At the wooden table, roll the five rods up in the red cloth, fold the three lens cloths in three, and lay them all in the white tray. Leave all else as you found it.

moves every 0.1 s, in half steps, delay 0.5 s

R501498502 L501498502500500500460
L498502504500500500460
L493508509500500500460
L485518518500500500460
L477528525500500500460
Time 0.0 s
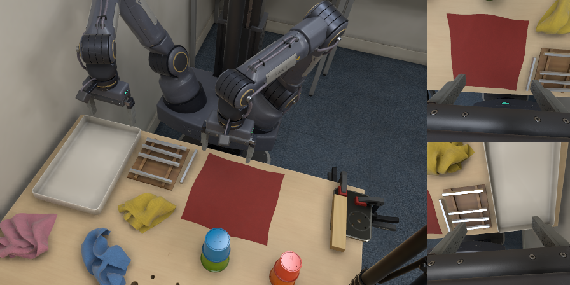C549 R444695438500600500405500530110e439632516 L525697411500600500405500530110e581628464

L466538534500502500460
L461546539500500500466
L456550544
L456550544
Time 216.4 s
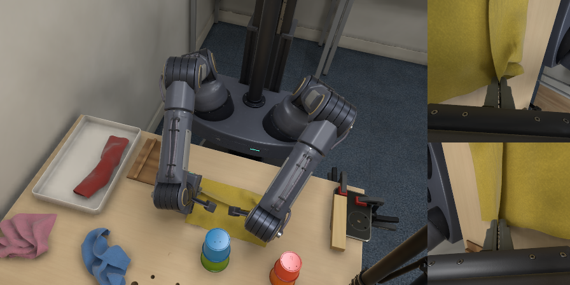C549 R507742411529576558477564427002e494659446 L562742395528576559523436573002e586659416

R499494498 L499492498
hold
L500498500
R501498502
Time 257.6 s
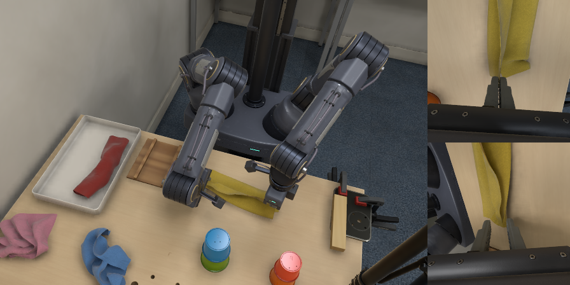C549 R512737413527577558467564431026e522660447 L562732395504600508543491590002e603634442

R504506519
R507502519
R506498518
R505498516
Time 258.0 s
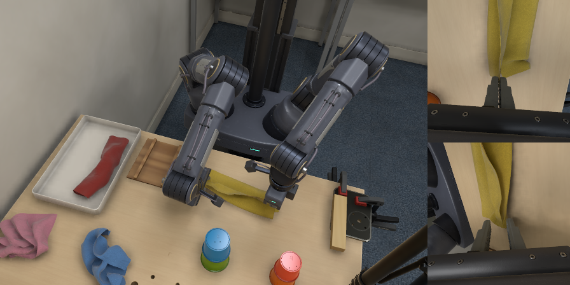C549 R512740417528577558467564431026e523660447 L562732395504600508543491590002e603634442

R504498511
R505500509
hold
R499498503
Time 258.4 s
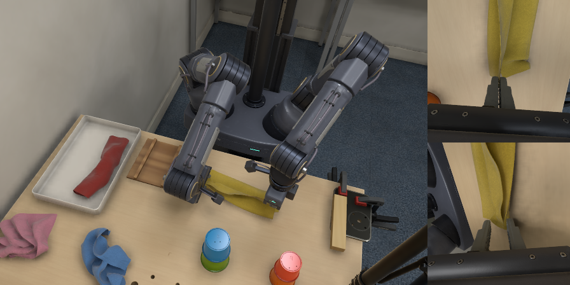C549 R513741420528577558467564431026e524658449 L562732395504600508543491590002e603634442

hold
hold
R500496496
R501492490500502500500 L499498498
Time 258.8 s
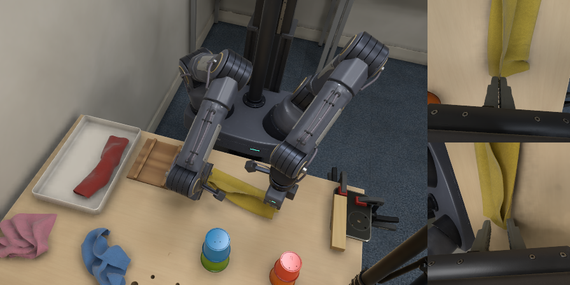C549 R514741422528577558467564431026e525657450 L562732395504600508543491590002e603634442

R501486481 L498498497
R503480473500504500500e496514489 L495498496
R509480467 L495496496
R515484466500504500500 L494496494
R520488467 L494496494
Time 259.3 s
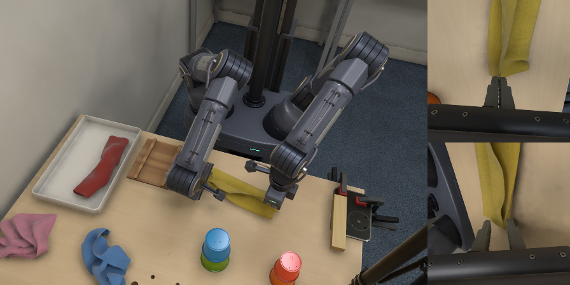C549 R514740420528577558466564431026e524657450 L562731394504600508543491590002e603634442

R526490469499504498500 L494498494e486500496
R525492471e481510488 L497496495e489500497
R523492475500504500500e481508488 L496496498
R517494481 L496498498
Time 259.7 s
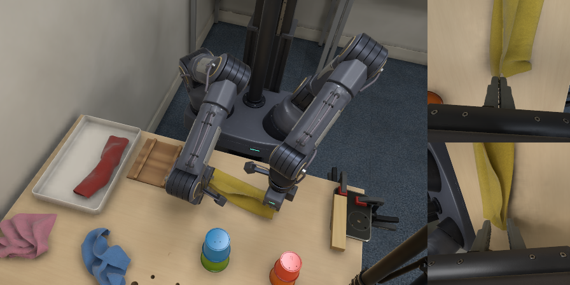C549 R515737414529577557465564432026e524660448 L561731393504600508543491590002e602635441

R512498488500502500500
R506498494
hold
L501498502
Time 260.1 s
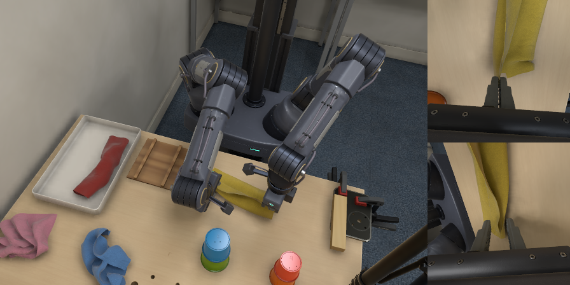C549 R521735407531577556463564433026e521662445 L560731392504600508543491590002e601635441

hold
R499500503
R502500503
R505502501
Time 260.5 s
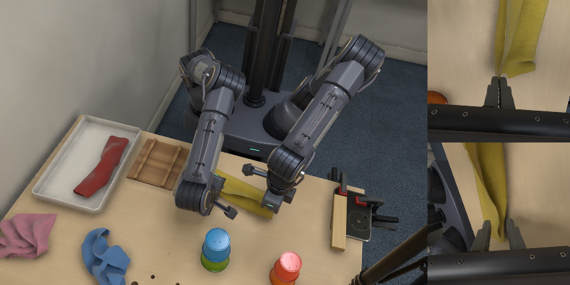C549 R522735405531576556463564433026e521663444 L560731391504600508543491590002e600635441

R511504503
R515508503
R520510502
R520510502500502500500
R519508505
R519508509
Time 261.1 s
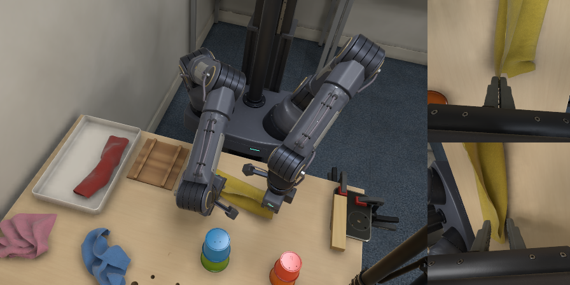C549 R524735406531576556463564433026e521663445 L560731391504600508543491590002e601635441

R518504515
R516500519
R511498519
R510500517
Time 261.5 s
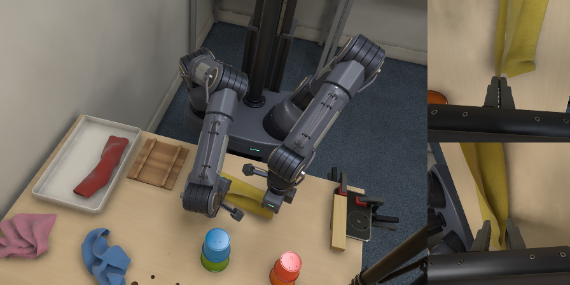C549 R528738406532576556462565434026e523664445 L560731391504600508543491590002e601635441

R505500513
R503498510
hold
hold
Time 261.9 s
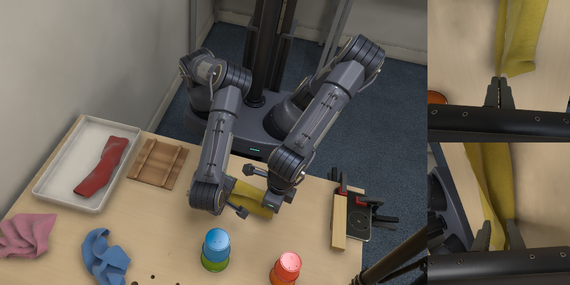C549 R531738409532576556462564434026e526662447 L560731391504600508543491590002e601635441

hold
hold
R499498503
R499498505
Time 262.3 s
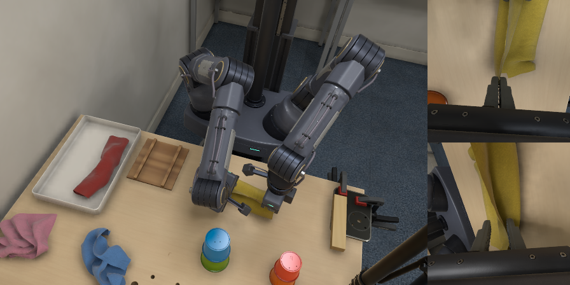C549 R532738411532576556462564434026e527661448 L560731391504600508543491590002e601635441

R498498508497502499500
R495498512
R492498514500502500500e506496506
R489498516
R486498515500502500500
R483496515
R482498513
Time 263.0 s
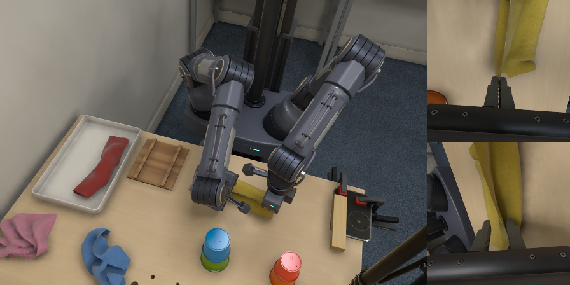C549 R532738412533577555462564433026e527659449 L560731391504600508543491590002e601635441

R482498513500502500500
R482498513
R480498514
R480498514500502500500
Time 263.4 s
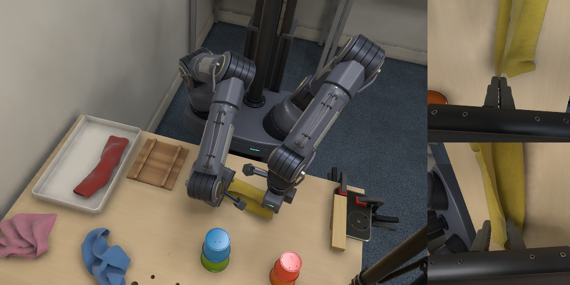C549 R529738415533577555461564434026e527657450 L560731391504600508543491590002e601635441

R481498516
R481498516
R481498516500502500500
R483498515
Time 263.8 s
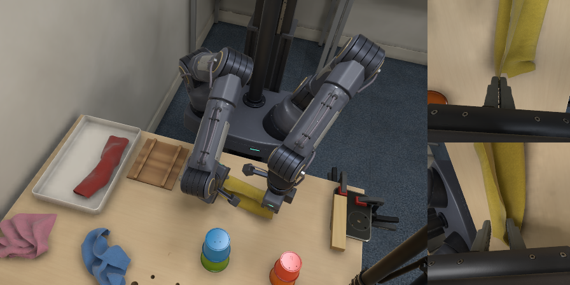C549 R525738417534577554460564434026e525656451 L560731391504600508543491590002e601635441

R485500514e499496503
R486500513500502500500e502498503
R488498512
R490498511
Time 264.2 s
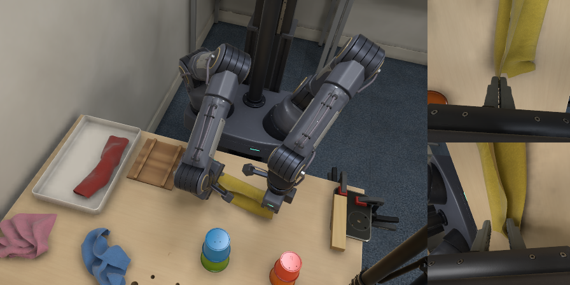C549 R521738420535577554459564435026e523653452 L560731391504600508543491590002e601635441

R492498510
R492498507
R496498505500502500500
hold
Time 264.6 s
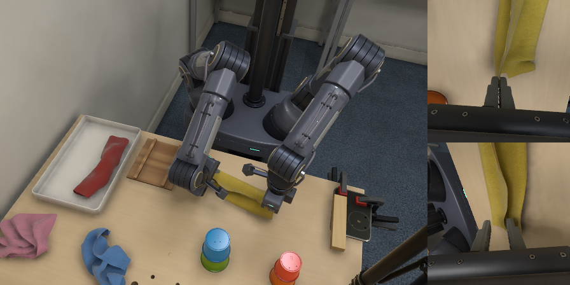C549 R519738422535577554458564436026e523653453 L560731391504600508543491590002e601635441

R499500503
hold
hold
R500498500493500504495
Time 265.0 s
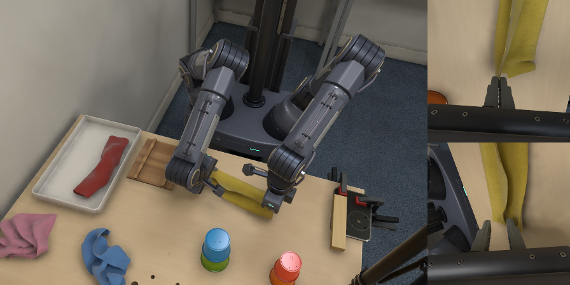C549 R517737423536577554458564436026e522652454 L560731391504600508543491590002e601635441

R499498498487502510500
R501498495484504512500
R500500493482504513500
R501500490482504513497
R502500492480504514500e527486526
R505502493480504514500
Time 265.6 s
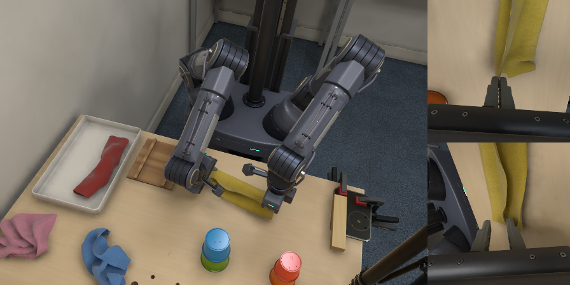C549 R517738423535579551457562434026e523650456 L560731391504600508543491590002e601635441

R504504495482504513500
R502508499485504511500
R502510503489502509500
R503512505
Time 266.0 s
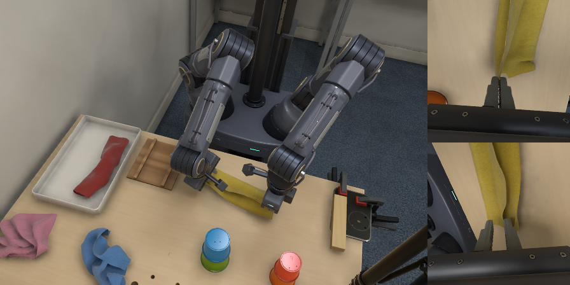C549 R517738421528587540449549429018e528646461 L560731391504600508543491590002e601635441

R503512505
R503510505
R503506505
R503504505
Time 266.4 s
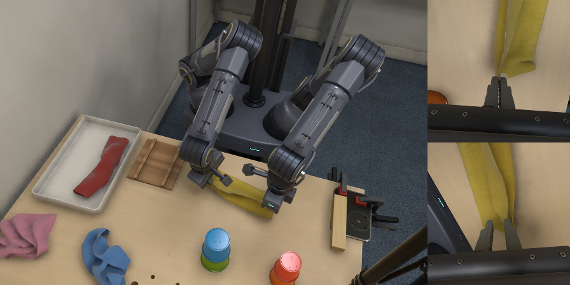C549 R518739420522593528444536425018e532644466 L560731391504600508543491590002e601635440

hold
R499502503
hold
hold
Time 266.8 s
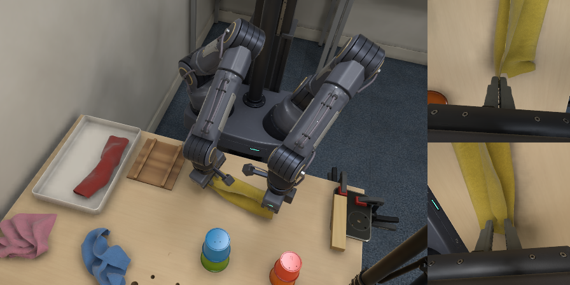C549 R519742421520594527443534425018e533644466 L560731391504600508543491590002e600635440

hold
R497498499
R495498496
R495498496
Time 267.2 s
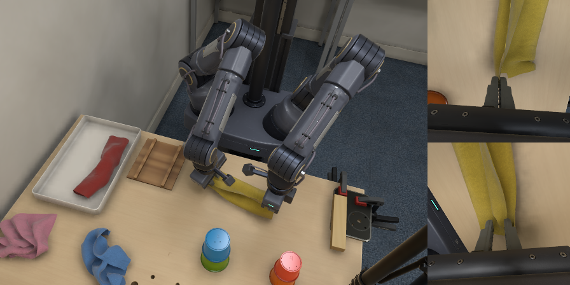C549 R519742421520594527443534425018e533645466 L560731391504600508543491590002e601635440

R495500496
R495500496
R495498496
R495498496
R495498496
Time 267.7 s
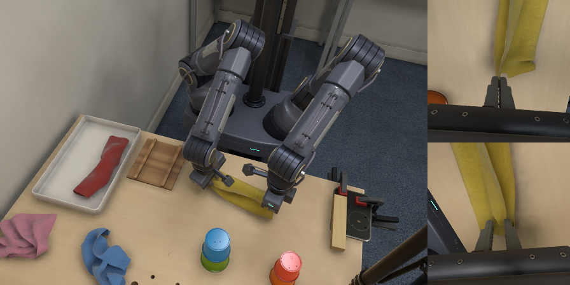C549 R518742420520594527443534425018e532645465 L560731391504600508543491590002e601635440

R496500498
hold
hold
hold
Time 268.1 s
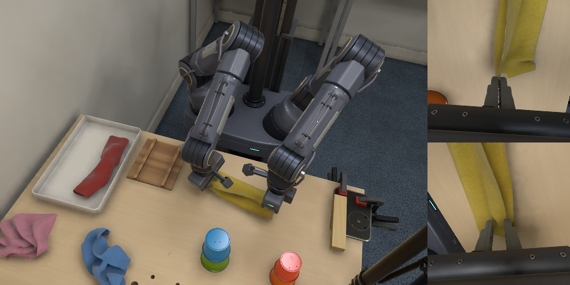C549 R517742419520594527443534425018e532645464 L560731391504600508543491590002e601635440

R498494501500502500508
R498490501
R500484500e502500503
R501480497501498497500e501500502
R504476491506498494500
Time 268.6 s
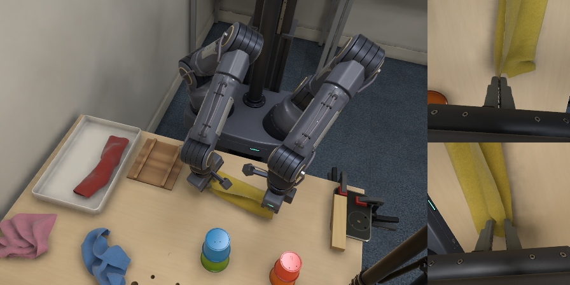C549 R517742419520594527443534425018e531646464 L560731391504600508543491590002e601635440

R506476487509498492500
R510484482514498492500
R513490479515496489500
R514494476515496489500
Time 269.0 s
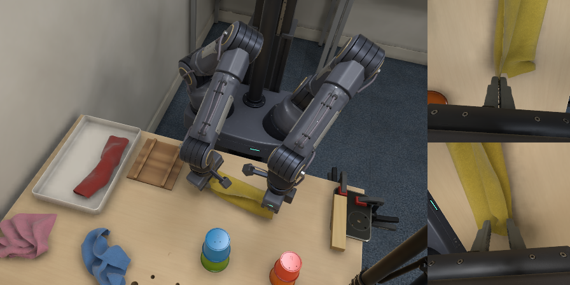C549 R517740418521594527443535425026e531645465 L560731391504600508543491590002e601635441

R516494476513498490500
R516494476513498490500
R515494478515496489500
R511496480515496489500
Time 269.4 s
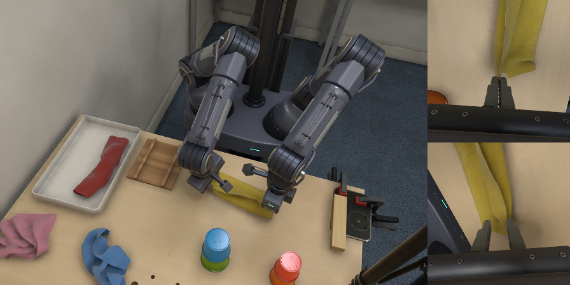C549 R519736414527589537448546428026e528649459 L560731391504600508543491590002e601635441

R511496484514498487500
R508496490510498489500
R504498495508498493500
R502498499
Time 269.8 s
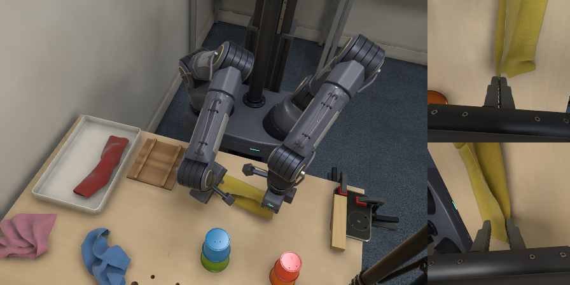C549 R522735409531584545452555432026e525655452 L560731391504600508543491590002e601635441

hold
hold
R500500500
R503500501
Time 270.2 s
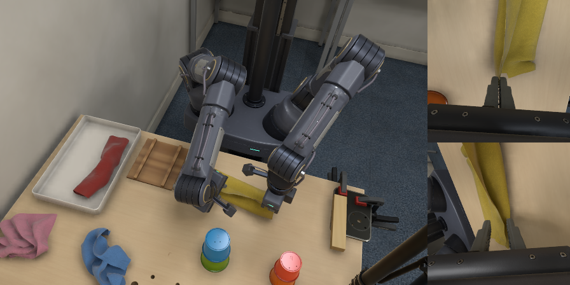C549 R524735406535577553457563436026e521661446 L560731391504600508543491590002e601635441

R504502500
R507504500
R507504500
R510504501
R513506499
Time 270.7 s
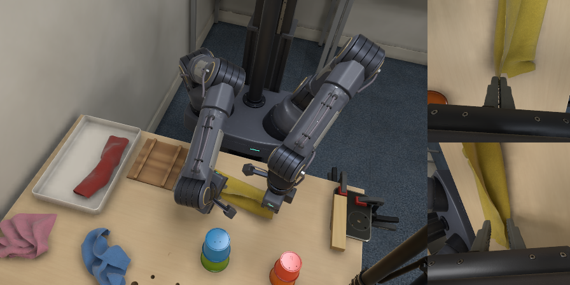C549 R524735406536577553458564436026e521661446 L560731391504600508543491590002e601635441

R516508500e513512495
R519508501
R516508504
R516506511
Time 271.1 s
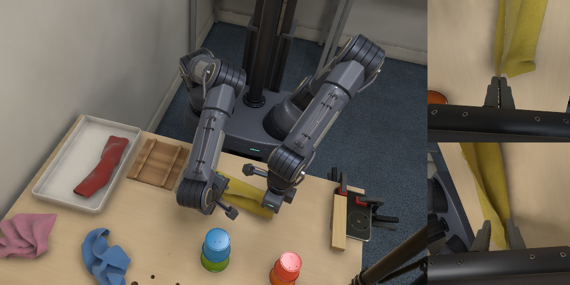C549 R526736406536577553457564436026e522662446 L560731391504600508543491590002e601635441

R514502515
R513498518
R512500521
R510500522
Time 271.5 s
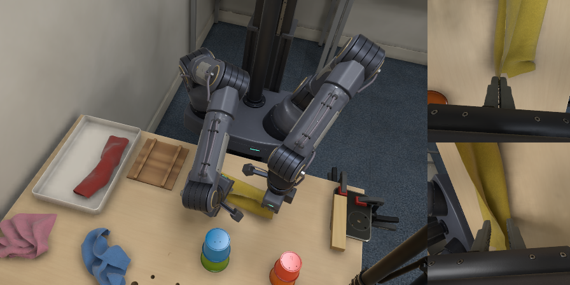C549 R530738405535577553458564436026e524663446 L560731391504600508543491590002e601635441

R508500521
R499500519
R490502518
R483502515
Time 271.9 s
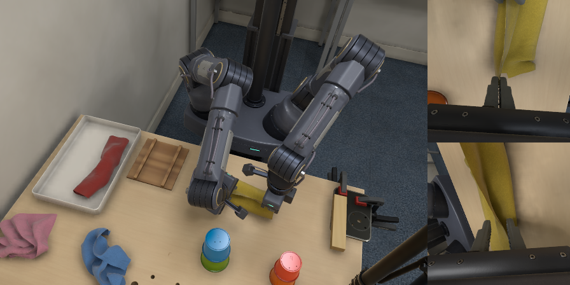C549 R533738409536577553458564436026e526661448 L560731391504600508543491590002e601635441

R482500513
R480500514
R480502514e500500500
R482502513
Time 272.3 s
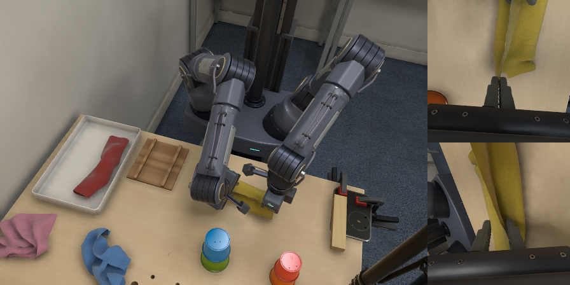C549 R533739412536577553458564436026e527658450 L560731391504600508543491590002e601635441

R485502514
R484500512
R485500511
R487500510
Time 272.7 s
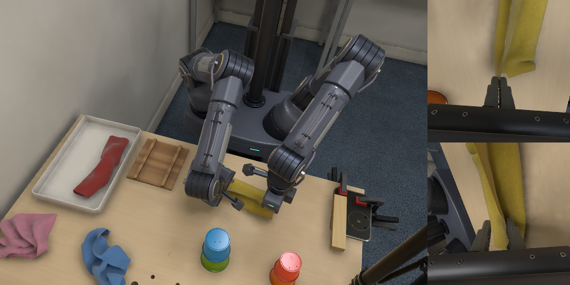C549 R528739415536577553458564436026e526657451 L560731391504600508543491590002e601635441

R489500509
R491500508
R492500507
hold
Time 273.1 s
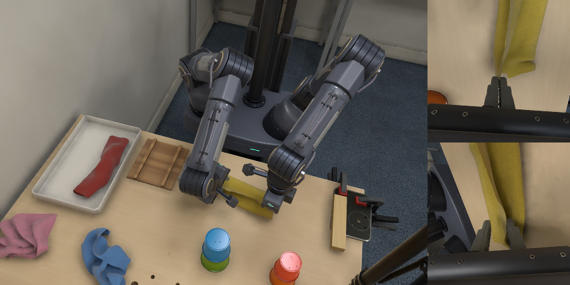C549 R526740417536577553458564436026e526656451 L560731391504600508543491590002e601635441

R498498504
hold
hold
R498500501
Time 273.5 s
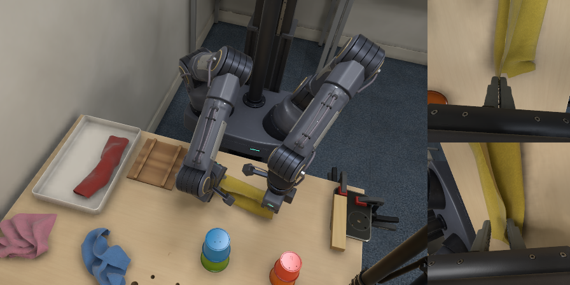C549 R524740418536577553458564436026e525655452 L560731391504600508543491590002e601635441

R498500501502500499500
hold
R499498503500500500500
hold
hold
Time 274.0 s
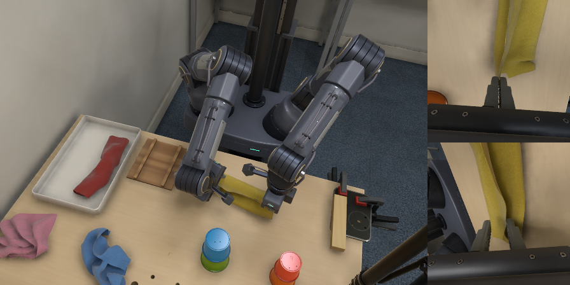C549 R524740419536577553458564436026e525655452 L560731391504600508543491590002e601635441

R499500503
R496500505
R492500510
R489500513
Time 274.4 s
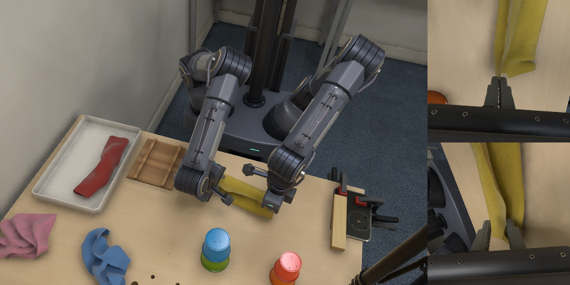C549 R523740419536577553458564436026e524655451 L560731391504600508543491590002e601635441

R488500514
R488500514
R486500513
R486500513
R486500513
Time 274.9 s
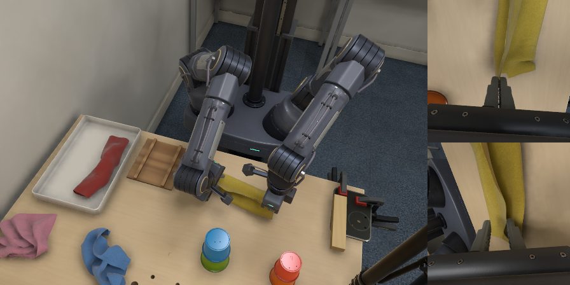C549 R522740420536577553458564436026e524655452 L560731391504600508543491590002e601635441

R488500512e504500500
R491500508e504502500
R496500505
R498500504
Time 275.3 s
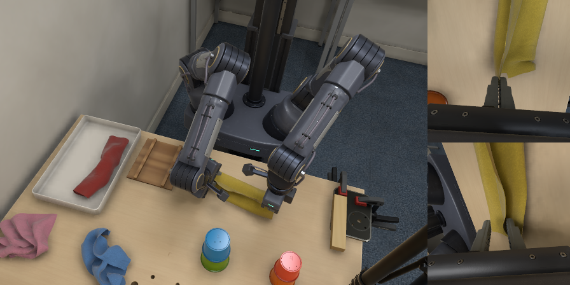C549 R520740422536577553458564436026e523653453 L560731391504600508543491590002e601635441

hold
hold
hold
hold
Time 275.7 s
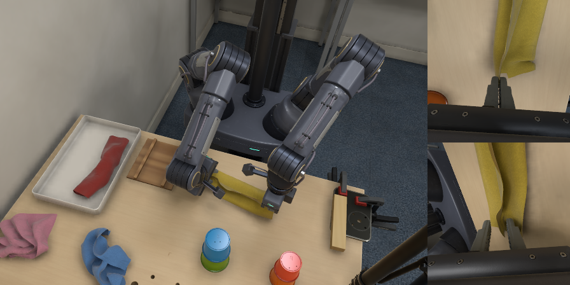C549 R518741424536577553458564436026e523653453 L560731391504600508543491590002e601635441

R501498502496500505494
R501500502489500509500
R503500501484500512500
R503502498481502511500
R503502498482502513500
R504502500482502513500
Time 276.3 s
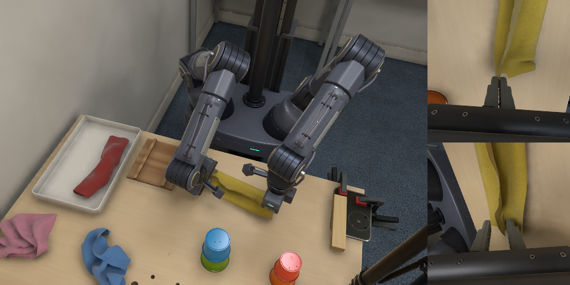C549 R518741424535577553457563436026e524653453 L560731391504600508543491590002e601635441

R504502500480500514500
R503502498480502514500
R503502498480502514500e528488532
R503502501482502513500
